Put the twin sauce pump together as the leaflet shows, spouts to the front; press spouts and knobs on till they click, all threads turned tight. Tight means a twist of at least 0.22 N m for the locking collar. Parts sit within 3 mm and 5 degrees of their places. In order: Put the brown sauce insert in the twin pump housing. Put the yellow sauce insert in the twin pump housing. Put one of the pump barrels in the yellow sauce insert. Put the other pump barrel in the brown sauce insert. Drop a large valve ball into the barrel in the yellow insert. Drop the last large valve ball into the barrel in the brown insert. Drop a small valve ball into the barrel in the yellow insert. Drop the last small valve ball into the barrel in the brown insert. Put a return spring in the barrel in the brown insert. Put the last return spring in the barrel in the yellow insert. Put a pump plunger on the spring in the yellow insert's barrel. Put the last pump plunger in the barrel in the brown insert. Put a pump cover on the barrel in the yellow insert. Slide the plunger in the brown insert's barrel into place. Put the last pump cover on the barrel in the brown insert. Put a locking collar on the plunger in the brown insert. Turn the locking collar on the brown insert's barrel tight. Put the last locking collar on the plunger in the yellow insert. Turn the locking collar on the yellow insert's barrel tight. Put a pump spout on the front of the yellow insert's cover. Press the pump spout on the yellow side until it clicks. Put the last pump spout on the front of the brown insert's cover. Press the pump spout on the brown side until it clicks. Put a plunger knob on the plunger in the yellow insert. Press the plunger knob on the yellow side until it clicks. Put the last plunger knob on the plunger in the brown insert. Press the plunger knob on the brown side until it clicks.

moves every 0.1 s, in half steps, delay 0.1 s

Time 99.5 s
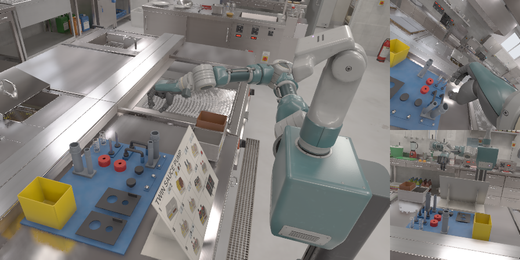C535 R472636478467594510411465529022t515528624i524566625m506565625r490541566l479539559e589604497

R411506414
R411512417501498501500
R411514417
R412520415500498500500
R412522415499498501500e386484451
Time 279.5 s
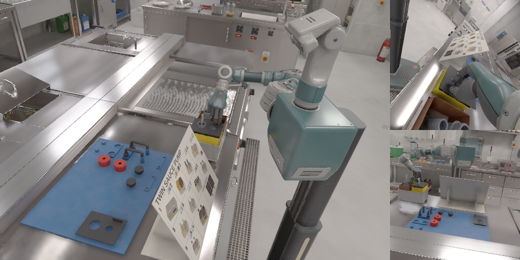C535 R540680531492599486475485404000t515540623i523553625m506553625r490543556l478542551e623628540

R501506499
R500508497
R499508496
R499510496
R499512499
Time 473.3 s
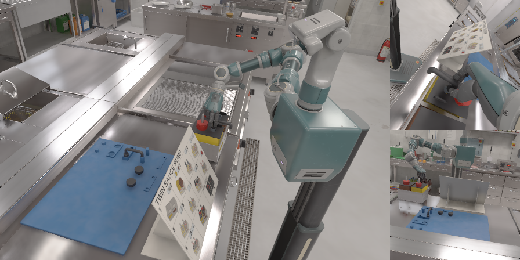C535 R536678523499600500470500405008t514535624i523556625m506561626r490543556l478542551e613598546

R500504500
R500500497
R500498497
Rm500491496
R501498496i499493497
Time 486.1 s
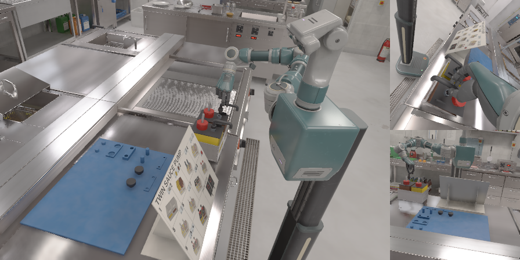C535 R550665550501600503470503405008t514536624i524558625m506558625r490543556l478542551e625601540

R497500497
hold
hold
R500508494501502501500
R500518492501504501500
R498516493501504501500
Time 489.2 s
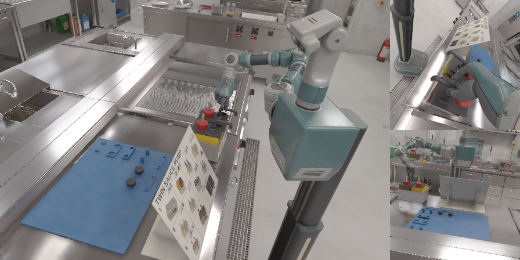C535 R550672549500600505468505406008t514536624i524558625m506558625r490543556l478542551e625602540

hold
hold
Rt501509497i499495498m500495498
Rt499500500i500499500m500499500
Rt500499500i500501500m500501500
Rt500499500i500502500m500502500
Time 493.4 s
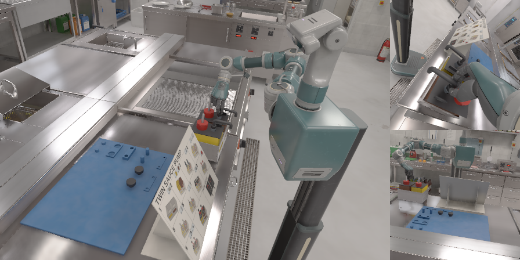C535 R545677551499600499470499405006t515536624i524557625m506557625r490541559l479540554e619605544

R499500496
hold
R500498497500498500500r500501499l500501499
hold
hold
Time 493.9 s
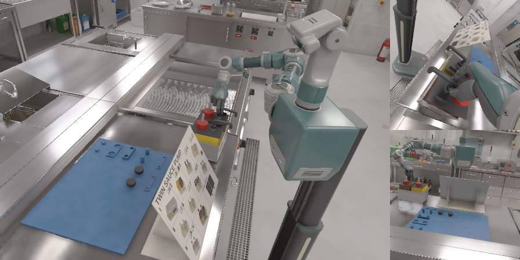C535 R545677551499600499474499404006t515536624i524557625m506557625r490542556l478541552e618605545

hold
R499500496
hold
R499504496
R499506496
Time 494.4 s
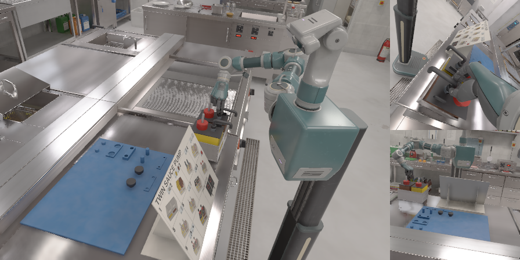C535 R545677551499600499474499404006t515536624i524557625m506557625r490542556l478541551e618605545

R500514497
R501522496t500511497i499495499m500495498
R501528499t500513496m500494498
R501534499500498497500t502515495i499495499m500494498
R500534500
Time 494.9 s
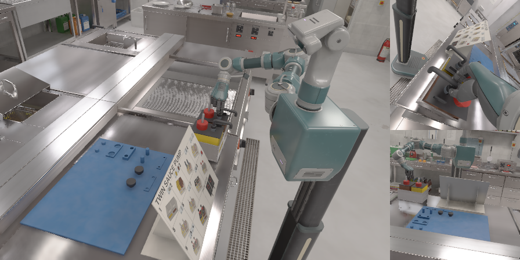C535 R545678550498600499473498404005t514534625i523554624m506555624r490542556l478541551e618605545

hold
R501522501i499496499
R501510501
R500502500
R501498499
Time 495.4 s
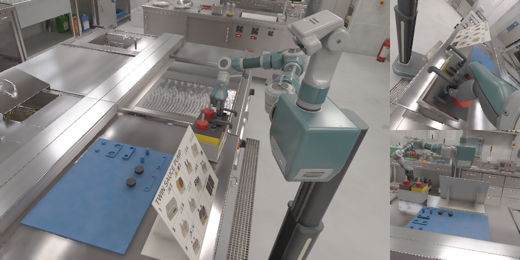C535 R545678551499600498474498403005t515535624i523555625m506556625r490542556l478541551e617606545

R501498496
Rt501514495i499494497m499493496
R500498494t501509497i499496498m500495497
hold
Rt501510497m500495498
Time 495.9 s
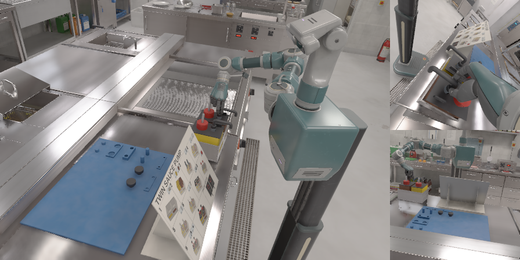C535 R545677550499600499474499403006t515535624i523555625m506556625r490542556l478541551e618605545

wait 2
Rt500505499i500498499m500498499
Rt500499500i500499500m501500500
Ri500501500m500501500
Rt500499500i500502500m500502500
Rt500498500i500503500m500502500
Rt500497500i500503500m500503500
Rt500495500i500506500m500506500r500500503l500499501
Rt500497500r500499504l501497503
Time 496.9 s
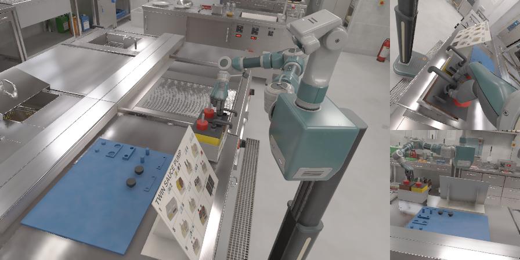C535 R545677550499600499474499403012t515532625i524559625m507559625r490542556l478541551e618605545

Ri500504500m500504500r500497504l501498505
Rr500498505l501499503
Rr500500504l500500502
Rr500500504l500500502
hold
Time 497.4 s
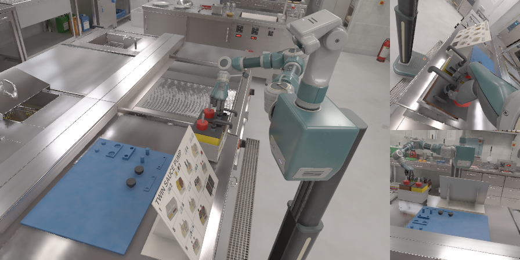C535 R545677550499600499474499403021t515529625i524564625m506565625r490540563l479539556e618605545

Rr500500502l501500502
hold
R500488497l500500502
R500468497
R496442496500502500500t500495500i500506500m500506500l500500501
R490418490t500489500i500511500m500511500
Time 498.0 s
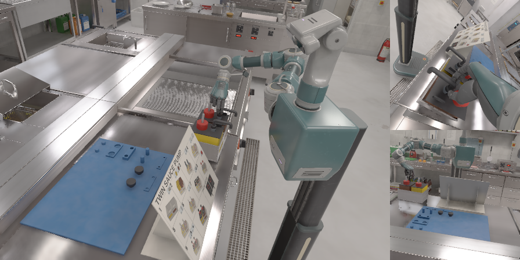C535 R545675550499600499474499403021t515529625i524564625m506565625r490540566l478539559e618605544

R473414476500504500500t500488500i500513500m500512500
R448428456500508500500m500508500
R427448440500512500500
R414464433500512500500t500498500
R411476431500514500500
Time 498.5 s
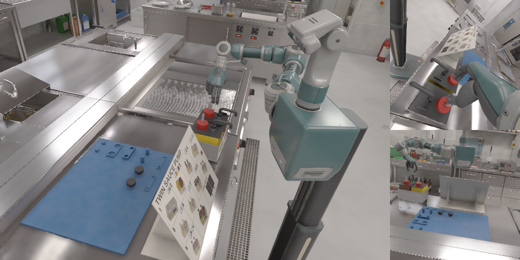C535 R536656543499600500469499405047t515516625i524578625m507578625r490540566l479539560e616602545

R413486429500514500500
R414494428500514500500
R414498428499514501500
R413504429499514501500
R414508431500514500500
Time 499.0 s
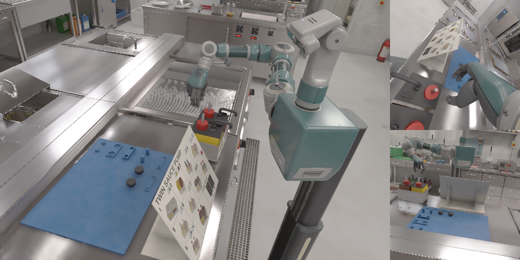C535 R513653526500600500458500409048t515515625i524578625m507578625r490540566l479539560e601604551

R415514429500514500500
R417520431501514501500
R417526431501514501500
R418528432500514503500
R423534433499512501500
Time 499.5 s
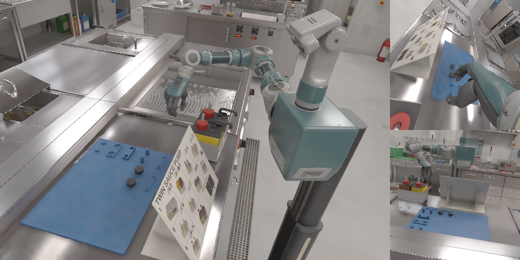C535 R489658507500600500446500416048t515515625i524578625m507578625r490540566l479539560e574612553

R425542436501512501500
R427550438501512501500
R430556440501512501500
R435566443500512500500e429530476
R441574449500510500500e434532473
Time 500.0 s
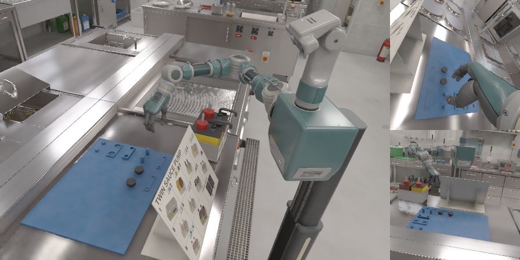C535 R471668493500600500438500421048t515515625i524578625m507578625r490540566l479539560e556621549

R447580454501508501500e440536470
R457590461501508501500e449540470
R466596469500508503500
R478598479
R488588486501502501500
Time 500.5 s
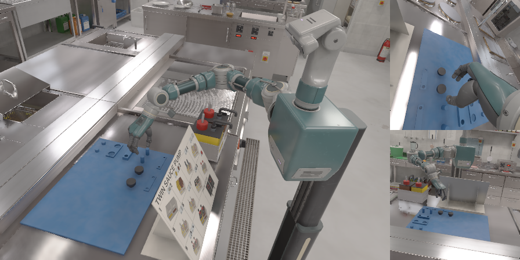C535 R457690482501600500432500426048t515515625i524578625m507578625r490540566l479539560e542630542

R496570493501502501500
R499544496
R501520499
R503504497
R504500499
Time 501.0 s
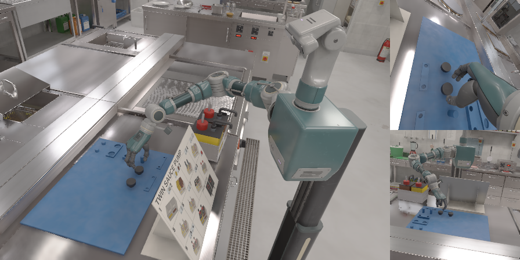C535 R455705481500600500431500427048t515515625i524578625m507578625r490540566l479539560e539636538

hold
hold
R503498497
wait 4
R504498499
R506496497
hold
hold
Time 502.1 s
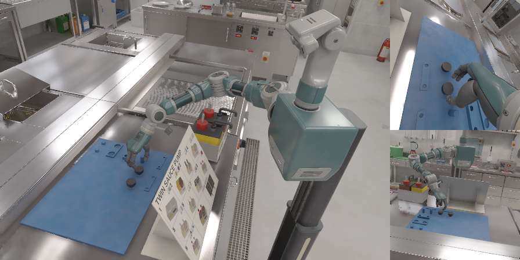C535 R455705481500600500431500427048t515515625i524578625m507578625r490540566l479539560e539636539

hold
R501512499
R500526497
R501534496
R501530496
R504526499
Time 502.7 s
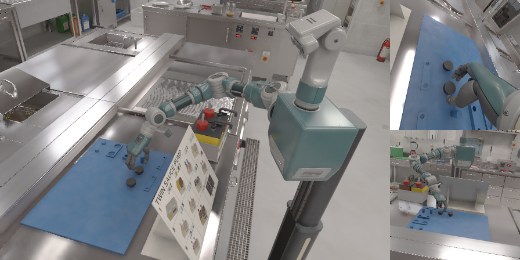C535 R455709481500600500431500427048t515515625i524578625m507578625r490540566l479539560e538638537

R504518499
R503510497
hold
hold
Rt500504500i500498500m500497500
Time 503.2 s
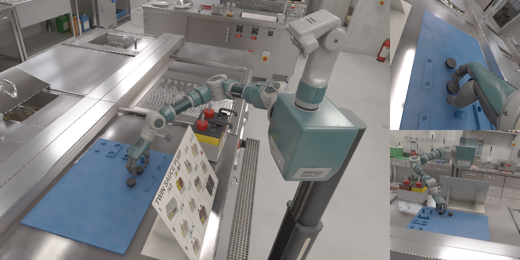C535 R455714481500600500431500427048t515515625i524578625m507578625r490540566l479539560e538640537

Rt500506500i500495501m500495500
Rm500495500
Rt500505500i500495500m500495500
Rt500505500i500493500m500495500
Rt500500499i500493500m500499500
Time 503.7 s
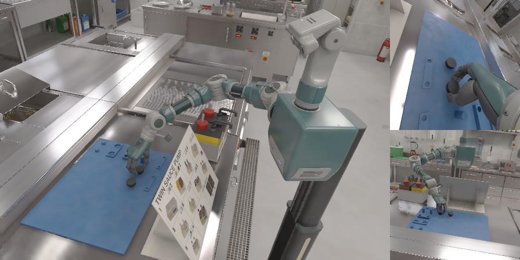C535 R455714481500600500431500427037t515521625i524573626m506573626r490540566l479539560e538640537

Ri500494500
Rt501508498i500498499m500497499
Rt501517497i499496498m500494498r500500497l500500498
Rt501514498i499498499m500495499l501500497
Rt501513498i499495499m500494498r500500497
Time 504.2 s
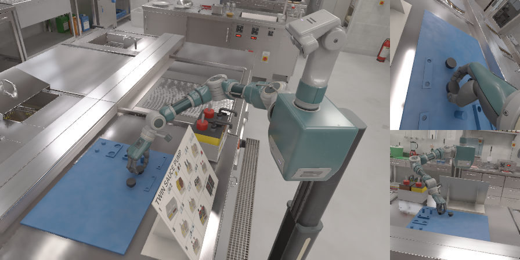C535 R455714481500600500431500427033t515522624i524570625m507572625r490540564l479539558e538640537

Ri499494499m499493498r500500497l501501497
hold
Rt501513497i499493498r500500497l500500498
Rr500500497l500500498
R504494499
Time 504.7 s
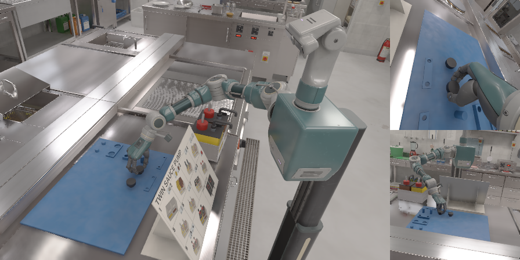C535 R455714481500600500431500427033t515523624i524570625m506571625r491540559l479539554e538640537

R503478497r499501497l500501498
R501456499
R503428500
R509408503500498500500t500513497r500501499l500501499e512460520
R517396508e519454524
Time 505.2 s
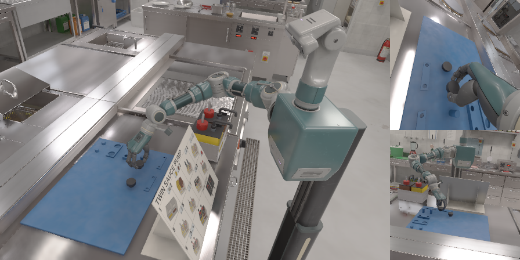C535 R455704481500600500431500427033t515523624i524570625m506571625r490541557l478541552e539637538

R524394515500498500500
R533398521500496500500r500502499l500501499
R541404526500494500500t501515497m500492498
R551410533500494500500t501517496i499492498m500491497
R560416539499494501500t501518496
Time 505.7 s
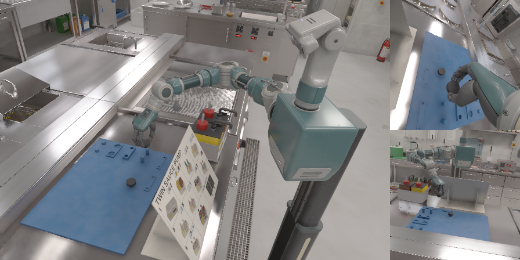C535 R463678486499600500434500425033t515523624i524570625m506571625r490543556l478542551e547626545

R569426544499494501500
R573434548500492500500
R577442550500492500500
R580450552500490500500
R583458555500490500500
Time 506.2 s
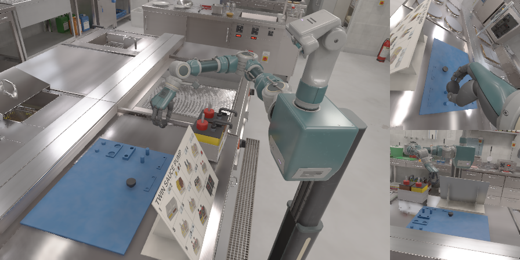C535 R483660500498600500440498420033t515523624i524569625m506571625r490543556l478542551e571614553

R586466558500490500500
R589472558500492500500e602470498
R590478559500490500500e597474491
R590486559499490501500e597480486
R590494559499490499500e590480482
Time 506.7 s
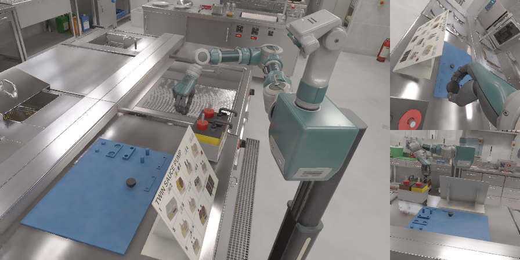C535 R503654514497600499446498416033t515523624i524569625m506571625r490543556l478542551e591607552

R586502558499490499500
R579512554500492500500
R559520540500494500500
R540524525500496500500
R520518511
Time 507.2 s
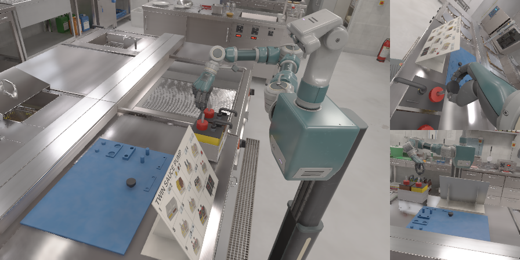C535 R522657527496600498452496412033t515523624i524569625m506571625r490543556l478542551e612603547

R506508503501498499500
R500502497
hold
R500500497
hold
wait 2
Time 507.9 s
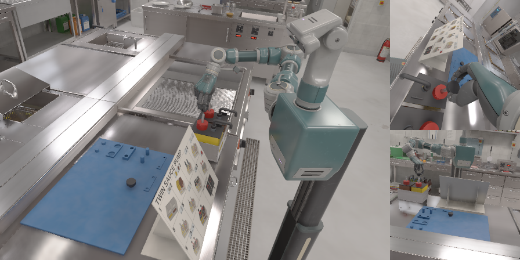C535 R524659528497600498453497412033t515523624i524569625m506571625r490543556l478542551e613603547

hold
R497500497
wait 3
R500506494503500503500
R501512493507500504500
R501514493
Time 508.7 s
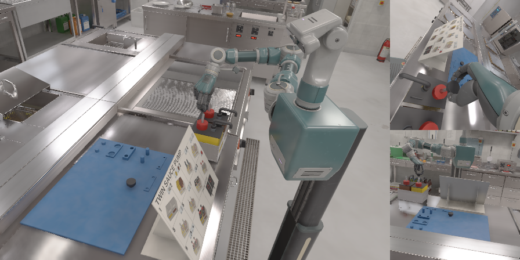C535 R523659528496600499453497412033t515523624i524569625m506571625r490543556l478542551e613603547

R501514496
R500514497
R499514499
R500514497
R500512497
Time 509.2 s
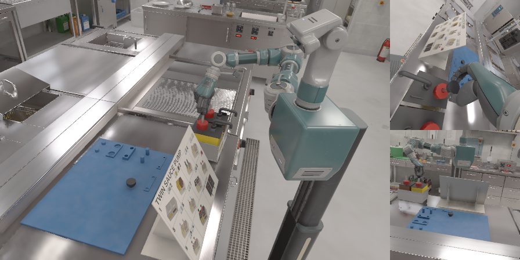C535 R523663527495600501453499412033t515523624i524569625m506571625r490543556l478542551e613603547

R500508497
R501504499
hold
R500500497
hold
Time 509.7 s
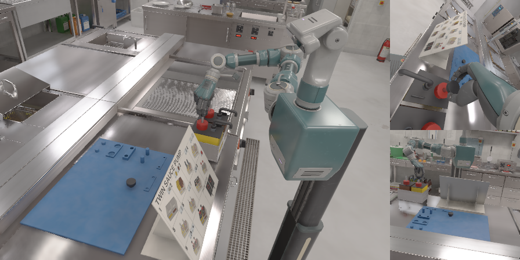C535 R523665527495600501453499412033t515523624i524569625m506571625r490543556l478542551e613603547

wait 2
Rt500509498i499496499m500495498
Rt499500500i500499500m500499500
Rt500499500i500501500m500501500
Rt500499500i500502500m500502500
Rt500499500i500503500m500503500
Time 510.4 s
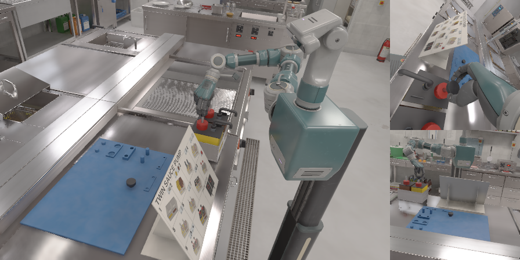C535 R523665527495600501453499412035t514521624i524570625m506572625r490543556l478542551e613603547

Rt500498500i500503500m500503500
Rt500495500i500505500m500505500r500498504l501498503
Rm500503500l500499503
Ri500503500r500498507l501498506
Rr500500504l500499503
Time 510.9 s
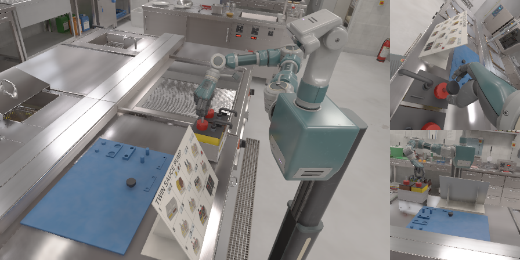C535 R523665527495600501453499412046t514516624i524577625m506578625r490541559l478541553e613603547

R500494497500500497500i500501500r500500504
R499486499498500493500l500500502
R499478499500500492500t501502500i500499500r500499503l501499504
R499476499500500494500t501507499i500497500m500497499r500499501l501500502
R500480497t500502500i500498500m501498500r500499502l501500502
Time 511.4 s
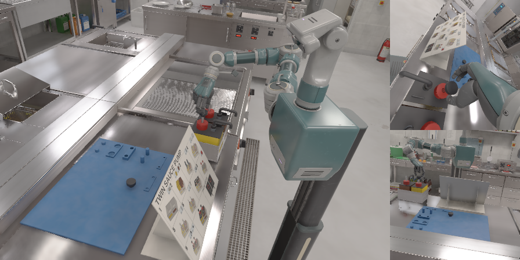C535 R523662528499600501453500412046t515517624i524577625m506578625r490541565l479539559e611603547

Rt500503500r500500501
Rt500508499i500496500m500496500r500500499l500500499
Rt500502500i500499500m500499500r499500500l500499500
Rt500505499i500496499m500496499r500500499l500500499
Rt500501501i500496500m500496500r500500501l500500501
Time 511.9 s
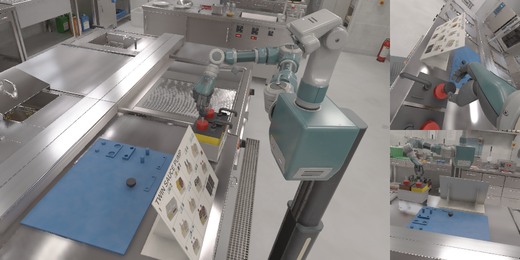C535 R523660528499600501453500412035t515524624i524573625m506574625r490540565l479539559e611603547

Rt500507500i500491500m500491500
Rt500507501i500490501m500490501
Rt500505499i500499500m500498500r500500499l500500499
Rt500499500i500499500m500499500r499500500l501500500
Rt500499500i500499500m500499500r500500501
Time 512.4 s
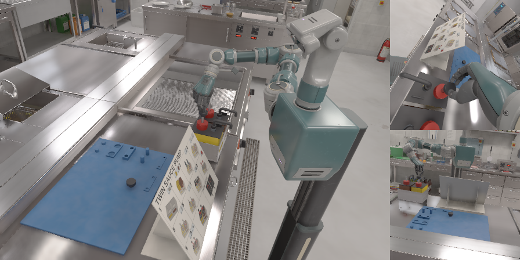C535 R523660528499600501453500412019t515531624i524565625m506565625r490540566l479539559e611603547

Rt500506499i500494499m500495499r500500499l500500499
Rt500501500i500498500m500498500r501500500l499500500
Rt500502500i500499500m500499500l499500500
Rt501506498i499497499m500497499r500500499l501500499
Rt500499500i500499500m500499500r499500500l501500500
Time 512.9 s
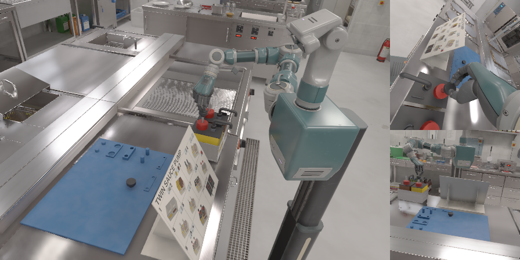C535 R523660528499600501453500412014t515532624i524562625m506562625r491540566l478539559e611603547

R500502497t500503499i500498499m500498499r499500499l501500499
R500506497t499497502i501501501m500500501r500500501l500500501
R501510499t500501502i500497501m500496501
R501512499t500501501
R500516497t500505500i500495500m500495500
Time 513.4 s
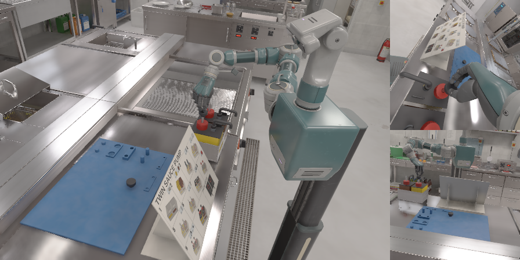C535 R523662528499600501453500412010t515534625i524559626m506558626r490540566l479539559e611603547

R500522497t500507500i500493500m500494500
R500530500m500494500
R500536503t500507499i500495499
R499540501t500510497i499494498m500497499
R499542501t500517494i498491496m499495497r500500497l500500498
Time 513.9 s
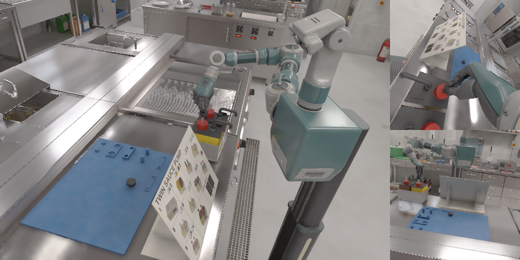C535 R523662527498600501452500412000t516537626i524554626m506551625r490540566l479539560e611603547

R499534501t501521492i497489496m499493496l501500497
R497520500r500500497
R496504496r500500497l501501497
R497486494r500500497
R500480494r500500497l500500498
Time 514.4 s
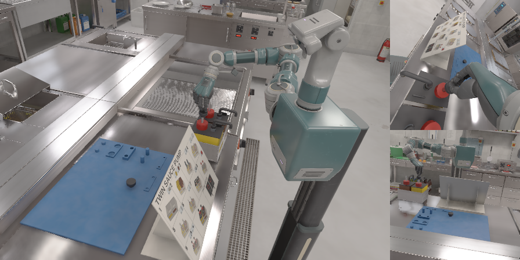C535 R523662528500600501453501412000t515543624i524549625m506548624r490540562l479540556e610603548

R501480496r500500497l500500498
R503490494l500500498
Rr500501498l500501498
Rr500501498l500501498
hold
Rr499501499l500501499
